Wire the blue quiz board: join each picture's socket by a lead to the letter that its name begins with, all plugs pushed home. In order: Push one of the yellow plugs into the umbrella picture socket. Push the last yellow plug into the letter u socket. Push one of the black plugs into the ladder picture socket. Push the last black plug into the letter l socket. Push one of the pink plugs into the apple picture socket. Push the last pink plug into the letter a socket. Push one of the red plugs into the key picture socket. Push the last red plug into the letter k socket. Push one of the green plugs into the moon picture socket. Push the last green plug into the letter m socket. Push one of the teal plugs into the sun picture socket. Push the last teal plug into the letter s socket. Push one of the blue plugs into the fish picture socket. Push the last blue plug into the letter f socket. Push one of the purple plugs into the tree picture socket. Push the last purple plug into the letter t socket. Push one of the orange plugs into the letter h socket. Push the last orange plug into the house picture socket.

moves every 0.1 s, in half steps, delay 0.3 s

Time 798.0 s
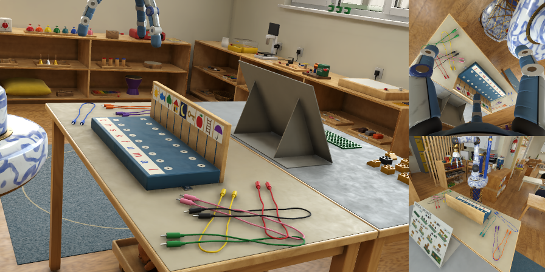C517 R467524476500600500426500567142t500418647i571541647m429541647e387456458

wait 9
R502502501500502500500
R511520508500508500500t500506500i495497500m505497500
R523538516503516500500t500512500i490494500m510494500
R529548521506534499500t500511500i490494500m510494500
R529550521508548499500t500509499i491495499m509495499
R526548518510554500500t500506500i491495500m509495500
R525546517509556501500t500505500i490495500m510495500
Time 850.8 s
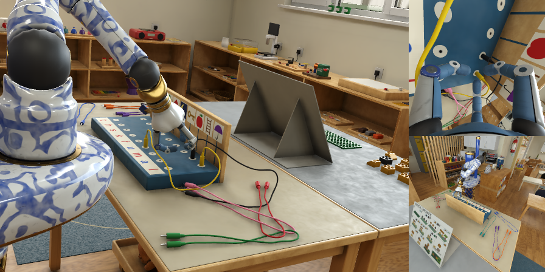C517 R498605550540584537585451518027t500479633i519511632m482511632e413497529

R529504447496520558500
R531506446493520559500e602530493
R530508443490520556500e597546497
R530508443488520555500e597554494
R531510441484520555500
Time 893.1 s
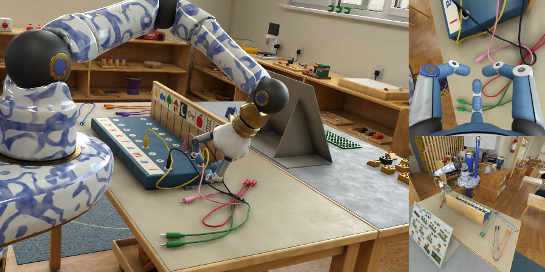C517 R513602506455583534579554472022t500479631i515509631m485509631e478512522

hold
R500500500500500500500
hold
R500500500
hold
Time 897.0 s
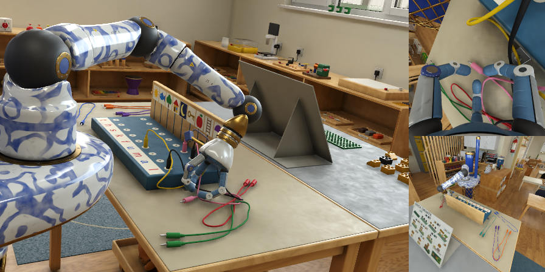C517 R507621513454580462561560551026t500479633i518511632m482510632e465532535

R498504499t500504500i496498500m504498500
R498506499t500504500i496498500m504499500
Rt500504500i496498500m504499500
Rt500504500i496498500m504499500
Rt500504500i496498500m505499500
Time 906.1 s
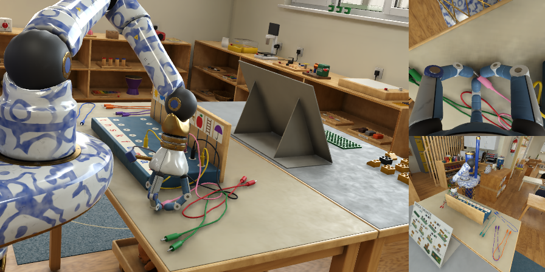C517 R489626497492598482538520590017t500483632i514508631m486507631e443507535

Rm496504502
R500500503
R500498503i503502502
R502490501e492500501
R502480501i501501501m499501502
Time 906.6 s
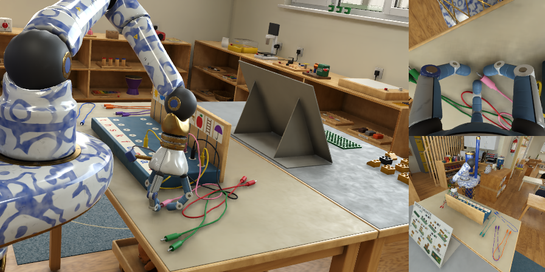C517 R489625497492598482538520590027t500479632i519511632m482511632e443507535

R503466502496502502500i498499499m501498500
R511458505494508505500m502497499
R525458513490514510500
R537464516484520516500m502499499
R545466519479524517500i499499500e532542513
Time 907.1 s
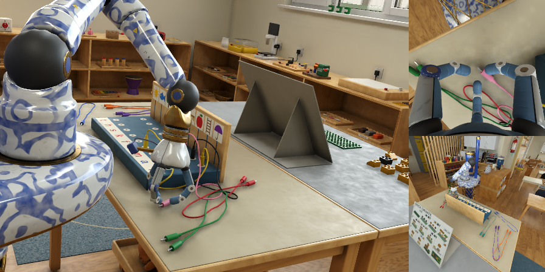C517 R490620498491598480539522590030t500479632i520512633m480513634e440505534

R547468520477526516500e544550511
R547470520477526516500e555546505
R548472522477526516500e562546499
R548472522477524516500
R547472520478520514500
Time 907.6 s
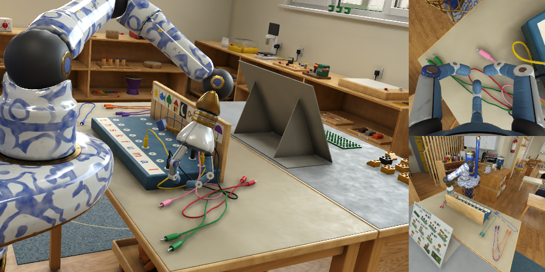C517 R500610503473591468551542575027t500479632i519511633m482511633e447511536

R542474517484514509500
R534480514492508504500
R519488508496504502500
hold
hold
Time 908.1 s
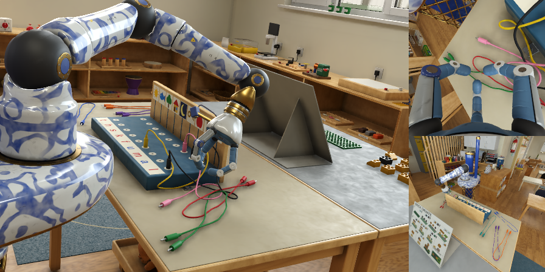C517 R512602508457580458557560556027t500479632i518510633m482511633e462521534

R500500500
hold
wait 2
R483512500500502500500
R464524502500506500500
R453530501501508498500e467510516
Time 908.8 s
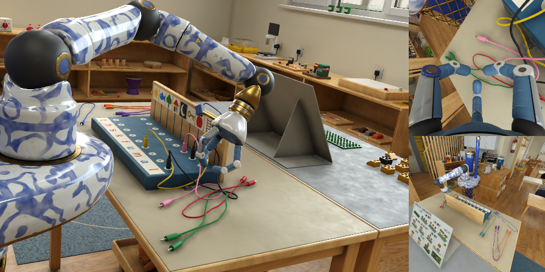C517 R513601509456580458558561555027t500479632i518510633m482511633e465522533

R448534500503508500500e467512516
R446540501502510501500e470504511
R447542499500510500500e473508510
R457542495500510500500
R471542489500508500500
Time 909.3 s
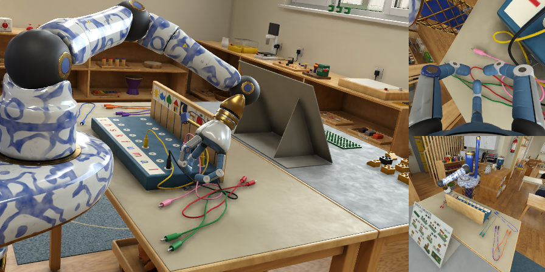C517 R502609509454580462561560552027t500479632i518510633m482511633e459523536

R485542490
R492536490
R495528494
R496520495t500502500i497499500m502498500
R500512497t500504500i495498500m504497500
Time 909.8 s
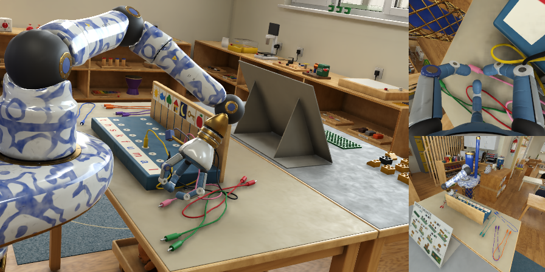C517 R494620507451580464564560547027t500479632i518510633m482511633e455527537

R498506499t500504500
R498506499t500504500i495497500m504498500e499510502
R498506499t500504500i496497500m505498500
R497506500t500504500i496498500m505499500
Rt500504500i495499500m505499500
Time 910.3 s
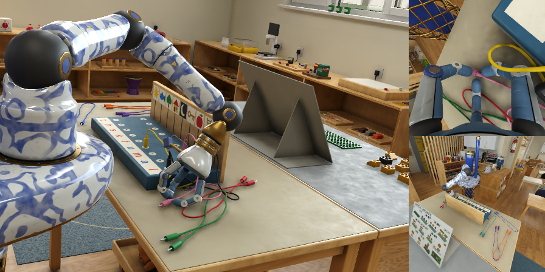C517 R493624506452580465565560547019t500483632i514508633m484508633e456529538

Rt500504500i495499500m505499500
R498500499t500499500i495499500m501502500
R498496499t500501499i498500499m503500499
R498490499t500504497i495498496m506498496
R500478500i496498496m506497496
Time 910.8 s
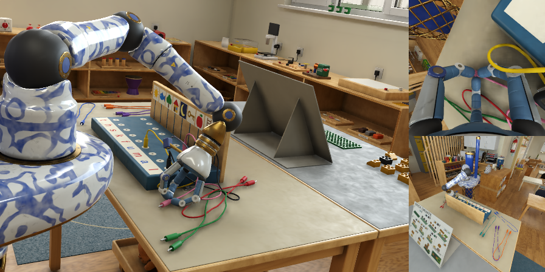C517 R493624506452580464565560547009t500487633i509505633m488505633e456530538

R500472500t500504498i495498496m506497496
R500470500i494498496m506497496
R500472500
R500482500t500501500i495498497m505498497
Rt500502500i494498497m506498497
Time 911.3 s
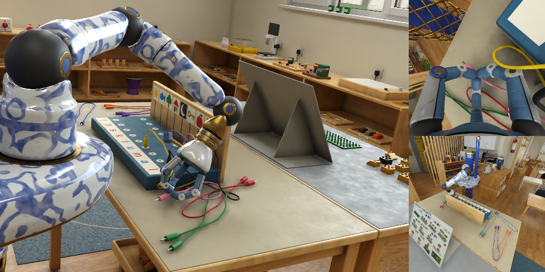C517 R493620506452580465564560548003t500491630i508503632m490504632e455527538

hold
Ri494498496m507498496
R499496502t500502499i493497496e497500500
R498476513507500500500e488482499
R496454527516498499500e481458496
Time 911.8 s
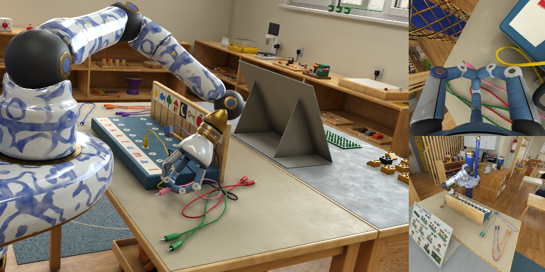C517 R493616506452580465564560547003t500492631i508503632m490504632e454524537

R493436534529492496500m507497496e475424487
R491426538545488492500e471400475
R490428539551484490500t500503499i493497495m508497495
R491436538552484488500i491497494m509497494
R490446542552484485500t500504498i491496493m510496493
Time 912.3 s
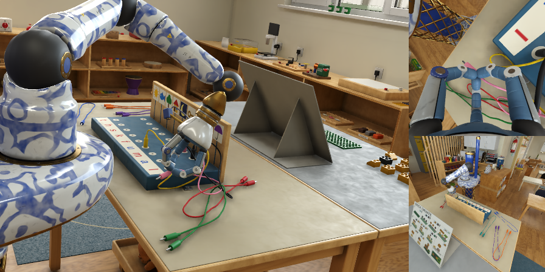C517 R492606513455586477564549559002t500492631i508503633m490504632e451515536

R489454544551482482500i490496493e471422455
R487464547548482480500t500504498
R488474552548484477500
R487484554547484474500
R485494553545484471500e481466467
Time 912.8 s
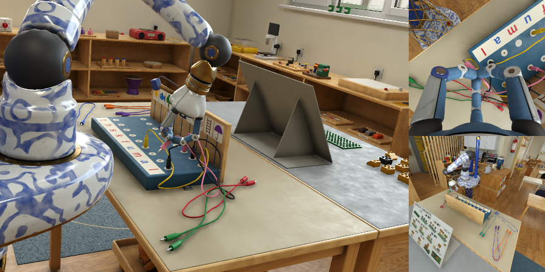C517 R490590525469594516555505583002t500492631i508503633m490504633e443489524

R484506557545484468500e484482481
R484518557543486467500e494498498
R485540546541488465500e504528529
R486560534537490465500
R492562521528494471500
